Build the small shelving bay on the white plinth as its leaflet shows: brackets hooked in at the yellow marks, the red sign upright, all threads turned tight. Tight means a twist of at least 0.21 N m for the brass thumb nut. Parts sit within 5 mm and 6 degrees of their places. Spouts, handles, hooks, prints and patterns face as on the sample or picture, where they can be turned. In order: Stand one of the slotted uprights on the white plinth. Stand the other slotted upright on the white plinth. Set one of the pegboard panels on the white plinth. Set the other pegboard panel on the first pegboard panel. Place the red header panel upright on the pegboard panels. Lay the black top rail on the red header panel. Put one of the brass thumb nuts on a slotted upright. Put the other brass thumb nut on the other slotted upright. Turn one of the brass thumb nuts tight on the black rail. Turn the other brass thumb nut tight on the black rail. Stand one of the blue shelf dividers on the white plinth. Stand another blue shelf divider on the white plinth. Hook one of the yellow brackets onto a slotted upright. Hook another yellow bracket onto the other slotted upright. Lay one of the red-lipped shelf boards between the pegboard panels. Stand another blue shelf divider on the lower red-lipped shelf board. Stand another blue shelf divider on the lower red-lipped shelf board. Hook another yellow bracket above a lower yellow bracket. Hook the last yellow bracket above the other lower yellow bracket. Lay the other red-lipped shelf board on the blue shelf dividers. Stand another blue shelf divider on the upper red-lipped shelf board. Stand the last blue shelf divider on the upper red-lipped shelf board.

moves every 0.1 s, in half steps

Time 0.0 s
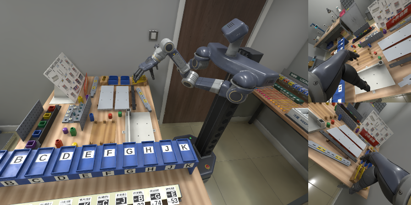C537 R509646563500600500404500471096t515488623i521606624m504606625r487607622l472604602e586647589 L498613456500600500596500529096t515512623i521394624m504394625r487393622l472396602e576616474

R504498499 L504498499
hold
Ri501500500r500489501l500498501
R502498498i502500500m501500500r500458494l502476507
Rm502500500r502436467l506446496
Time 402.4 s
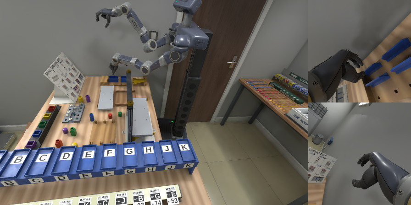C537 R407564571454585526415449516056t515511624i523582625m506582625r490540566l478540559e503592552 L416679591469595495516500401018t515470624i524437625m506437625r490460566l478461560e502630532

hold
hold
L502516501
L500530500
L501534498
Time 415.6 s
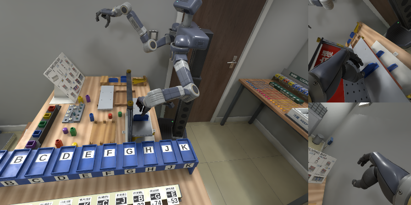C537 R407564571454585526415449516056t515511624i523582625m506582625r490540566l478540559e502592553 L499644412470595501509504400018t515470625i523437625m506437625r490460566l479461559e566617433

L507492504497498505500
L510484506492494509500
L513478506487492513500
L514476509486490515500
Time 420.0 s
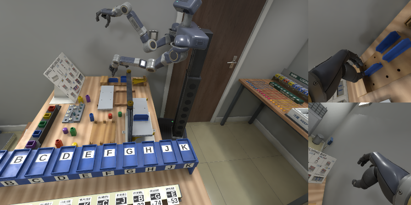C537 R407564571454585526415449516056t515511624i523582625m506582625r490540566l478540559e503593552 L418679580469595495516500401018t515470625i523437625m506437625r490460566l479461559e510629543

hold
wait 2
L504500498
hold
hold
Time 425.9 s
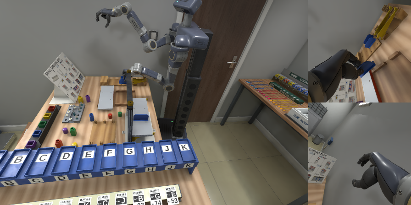C537 R407564571454585526415449516056t515511624i523582625m506582625r490540566l478540559e503592553 L457663531450587501521513403000t514460624i521446626m505447625r491460559l481463558e550658517

L568464422502498504500e547514404
L567462424502498504500e552506370
L567462424e553494372
L568462422
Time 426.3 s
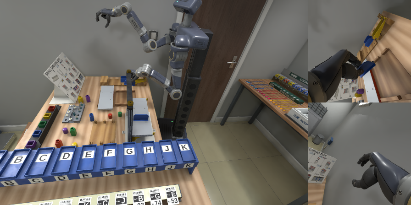C537 R407564571454585526415449516056t515511624i523582625m506582625r490540566l478540559e503592553 L471655515448585501522515404000t514460624i521446626m505447625r491460559l481463558e561659492

L566460421500500500500
L565460423e528490468
L561460418499500497500e523486453
L557462413e530474427
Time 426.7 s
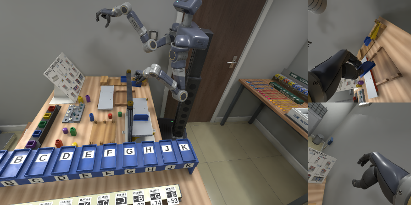C537 R407564571454585526415449516056t515511624i523582625m506582625r490540566l478540559e503592553 L485646497448585501522515404000t514460624i521446626m505447625r491460559l481463558e567656482

L552464410498502496500e545456403
L548468405497502493500e554438397
L542472401496504491500e556424401
L533478400495504490500e542426415
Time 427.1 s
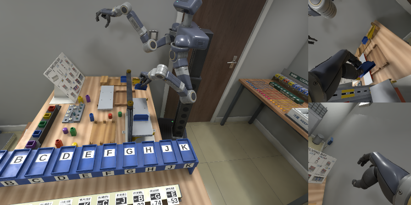C537 R407563571454585526415449516056t515511624i523582625m506582625r490540566l478540559e503592553 L495639476452588501520512403000t514460624i521446626m505447625r491460559l481463558e579644462

L522488398493504489500e518438431
L512498396492504486500e501448439
L502510397491506485500
L492520400491506485500
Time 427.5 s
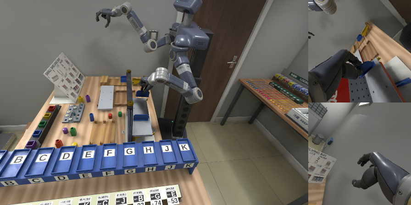C537 R407564571454585526415449516056t515511624i523582625m506582625r490540566l478540559e503592553 L498639453461592498517505402000t514460624i521446626m505447625r491460559l481463558e580631448

L488524419492504486500
L488526440495502490500
L490526467496502495500
L493522489
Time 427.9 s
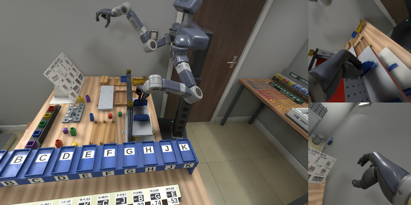C537 R407564571454585526415449516056t515511624i523582625m506582625r490540566l478540559e503592553 L495645439468595496515501401000t514460624i521446626m505447625r491460559l481463558e575625441

L496514500
hold
L503498502498500499500
L503498502
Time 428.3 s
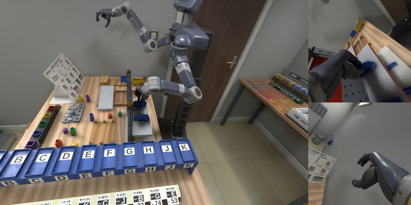C537 R407564571454585526415449516056t515511624i523582625m506582625r490540566l478540559e503592553 L495647439469595495515500401000t514460624i521446626m505447625r491460559l481463558e575626441

hold
hold
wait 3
L502496504
hold
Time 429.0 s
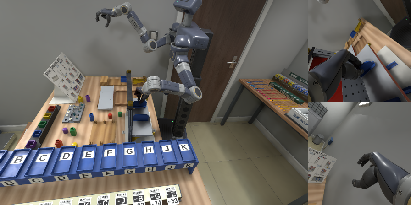C537 R407564571454585526415449516056t515511624i523582625m506582625r490540566l478540559e503592553 L495646439469595495515500401000t514460624i521446626m505447625r491460559l481463558e575626441

hold
hold
L502500501502502501500
L502500501504502500500
L502500501506502499500
